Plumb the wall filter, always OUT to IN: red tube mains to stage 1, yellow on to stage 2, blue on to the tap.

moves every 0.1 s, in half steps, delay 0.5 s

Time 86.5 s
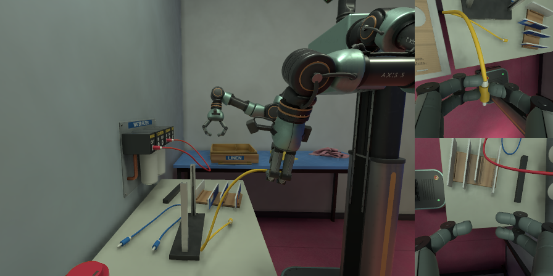C508 R508536519493597475400493504031t500475629i512524631m488523630e588504531 L539540364491591540520463591007t500514630i512491630m488489631e624485344

L482496530500506500500 B500503514
L481498535500506500500 B500504516
L479498537500506500500 B500504517
L477498537500506500500 B500504517
L476498542500508500500 B500504519
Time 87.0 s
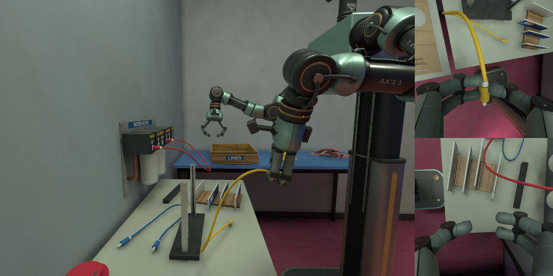C508 R507536512493597475400493501031t500475629i512524631m488523630e586504527 L539540364491591539521463591007t500514630i512491630m488489631e624491347

L474496544500508502500 B500505520
L473496546500508502500 B500505521
L473498546500508500500 B500506521
L471498549500508500500 B500506522
L467496550498510500500 B500506523
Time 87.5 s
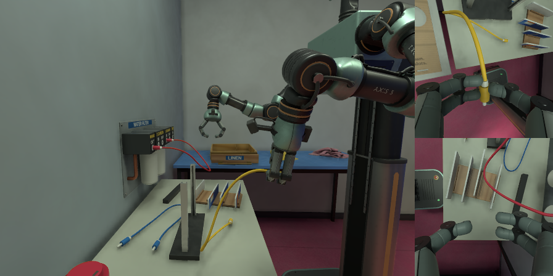C508 R504536500495597475400493494031t500475629i512524631m488523630e583504520 L539540364491591540521463590007t500514630i512491630m488489631e622499353

L468496552498510500500 B500505524
L468496554500510500500 B500506524
L468498554500508500500 B500506525
L468498552500510502500 B500506525
L468498552500510502500 B500506524
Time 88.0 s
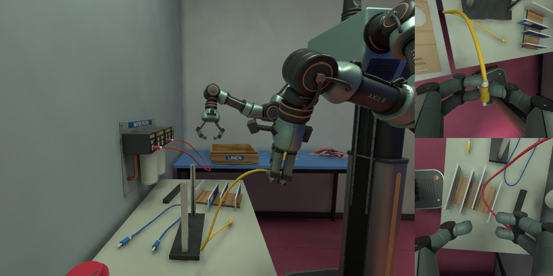C508 R502536486497597474401493486031t500475629i512524631m488523630e579504511 L539540364491591540520462590007t500514630i512491630m488489631e620504359

L466496554500510500500 B500506525
L468496554500508500500 B500506525
L468498552498508500500 B500506524
L468498552498510500500 B500506524
L469496549500510502500 B500506523
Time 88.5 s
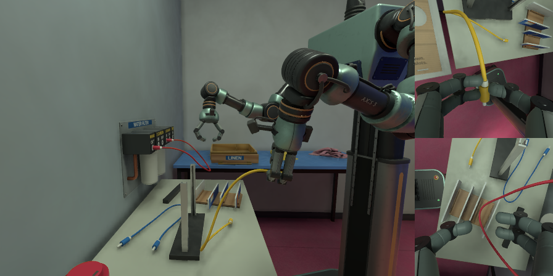C508 R501536469499597474403493477031t500475629i512524631m488523630e575504501 L539540364491591540521463590007t500514630i512491630m488489631e618506365

L471498549500508500500 B500506523
L471498547500508500500 B499505522
L471496547500510500500 B499505522
L474496544500508502500 B500505521
L474496544500508502500 B501505520
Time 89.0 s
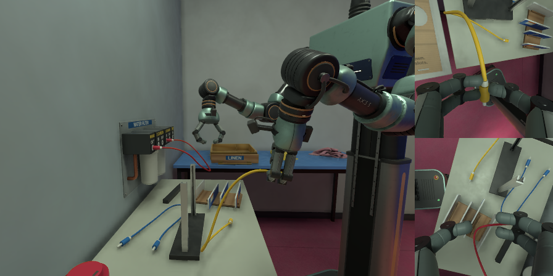C508 R502536451502597474405493469031t500475629i512524631m488523630e573504490 L539540364491591539520463591007t500514630i512491630m488489631e617505369

L476500540500506500500 B500505519
L475498536500506500500 B500504518
L479498535500506500500 B500504517
L482496532498506500500 B500504515
L484496530498506502500 B500504513
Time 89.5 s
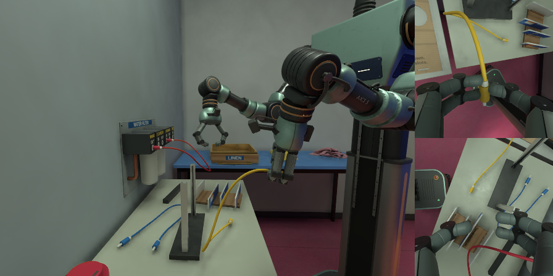C508 R505536435504597474408493460031t500475629i512524631m488523630e572504481 L540540364490591540520463591007t500514630i512491630m488489631e617502372

L485498528500506502500 B500503512
L486498523 B500502511
L488498519500502500500 B500502510
L490496518500502500500 B500502508
L493496514500504500500 B500502506
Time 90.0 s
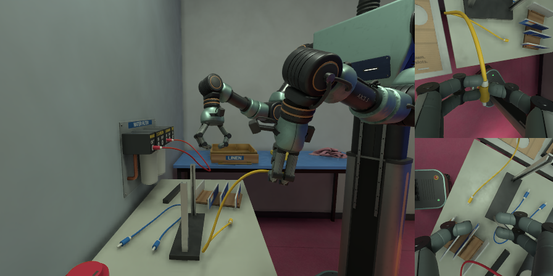C508 R507536424506597475411493455031t500475629i512524631m488523630e571504473 L540540363491591539520463591007t500514630i512491630m488489631e617499373

L498498511 B500501505
L499498506 B500501504
L501498504
hold
hold
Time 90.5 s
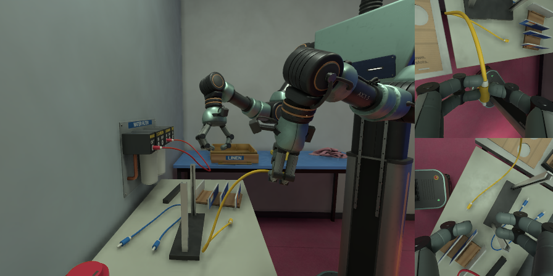C508 R508536418507597475413493452031t500475629i512524631m488523630e571504469 L539540363490591540519463591007t500514630i512491630m488489631e617497373

hold
R507514503500502500500
R513534505502508500500
R520558508504518499500
R522574510504528501500
